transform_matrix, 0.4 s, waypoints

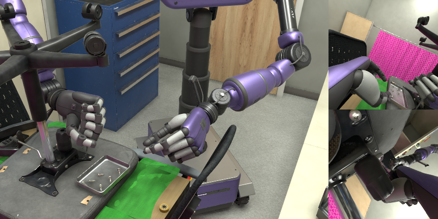R 650 -653 908, 98 -10 18, 15 94 -29, 0, tips 61 113 179, 36 72 111, 9 75 110, -17 68 104, -38 65 96. L 657 -433 830, -8 -91 -41, -97 17 -19, 25, tips 26 -46 217, 36 -118 220, 3 -76 130, -18 -71 115, -37 -69 104. Camera 1647 -705 1605, -81 26 -52, 29 96 2
right matrix: 0.139 0.148 0.979 0.650 -0.314 0.944 -0.098 -0.653 -0.939 -0.294 0.178 0.908; gripper: 0.000; thumb: 0.061 0.113 0.179; index: 0.036 0.072 0.111; middle: 0.009 0.075 0.110; ring: -0.017 0.068 0.104; little: -0.038 0.065 0.096
left matrix: -0.240 -0.967 -0.081 0.657 -0.386 0.172 -0.906 -0.433 0.891 -0.187 -0.414 0.830; gripper: 0.025; thumb: 0.026 -0.046 0.217; index: 0.036 -0.118 0.220; middle: 0.003 -0.076 0.130; ring: -0.018 -0.071 0.115; little: -0.037 -0.069 0.104

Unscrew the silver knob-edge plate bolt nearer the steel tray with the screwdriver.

right matrix: 0.279 0.032 0.960 0.656 -0.309 0.949 0.058 -0.649 -0.909 -0.312 0.275 0.908; thumb: 0.060 0.115 0.178; index: 0.035 0.071 0.109; middle: 0.010 0.077 0.108; ring: -0.017 0.066 0.102; little: -0.038 0.066 0.095
left matrix: -0.241 -0.967 -0.081 0.657 -0.383 0.172 -0.908 -0.432 0.892 -0.187 -0.412 0.831; index: 0.034 -0.118 0.220; middle: 0.003 -0.076 0.131
